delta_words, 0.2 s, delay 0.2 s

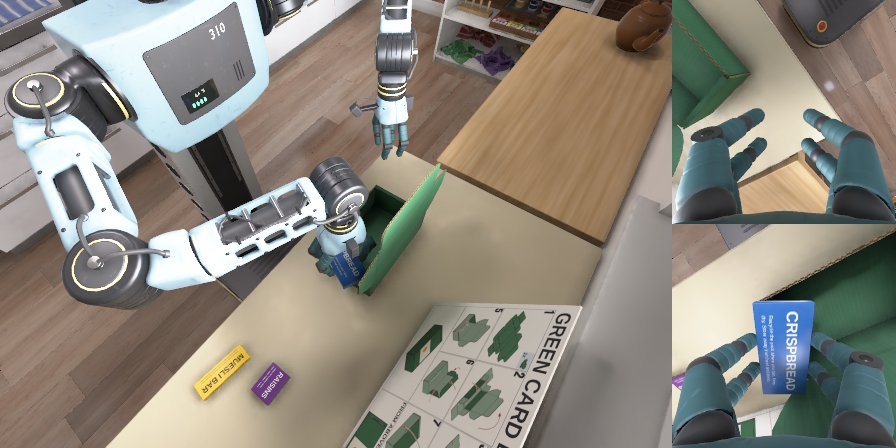R -17 596 293, -1 100 0, 89 1 45, 52, tips 18 -34 131, 19 34 131, -19 34 131, -19 -34 131. L 99 590 587, 3 99 -14, -20 14 97, 39, tips 19 28 131, 19 -28 131, -19 -27 131, -19 28 131. Base. Camera 1443, -4 85 53, 100 5 0

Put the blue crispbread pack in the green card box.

R right 61 away 70 ccw 17 close 15t500502500i500496499m500496499r500504499 L right 0 tipaway 0 open 1i500500500m500500500r500500500 B500500500
